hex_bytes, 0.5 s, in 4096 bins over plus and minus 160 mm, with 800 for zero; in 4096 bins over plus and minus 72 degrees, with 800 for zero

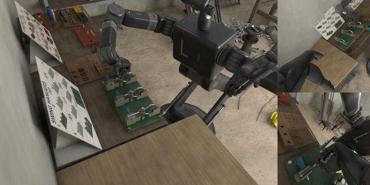R -82 778 909, 0 100 0, 55 0 84, 10, tips 15 34 125, 24 58 126, 6 60 126, -10 40 66, -21 39 60. L 384 549 582, 0 100 0, 98 0 22, 96, tips 15 12 123, 21 -106 124, 4 -106 125, -13 -107 122, -28 -104 102. Base. Camera 861, 2 71 71, 100 -2 0

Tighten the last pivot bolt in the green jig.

80C8038117FA7FB982FFF8128877D27EB7CB7F37F47CF7E58008017D98047F97E48007F8801800800800000800800800800800800800800800800800800800800800800800800
